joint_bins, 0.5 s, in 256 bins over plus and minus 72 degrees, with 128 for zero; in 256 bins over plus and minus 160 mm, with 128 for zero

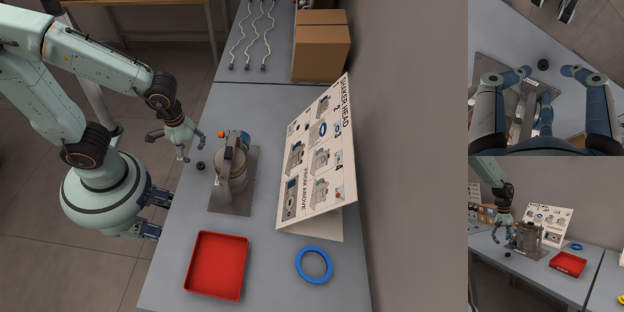R joints -5 -14 134 0 48 -81, 272 28 107, 3 2 -100, 7 100 2, 54, tips 0 -34 146, 30 18 147, -30 18 146. Torso joints 181. Camera 506 -439 731, -11 58 -81, 99 6 -9

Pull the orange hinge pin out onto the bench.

128 122 120 128 140 165 96 128 128 128 128 128 128 128 128 128 128
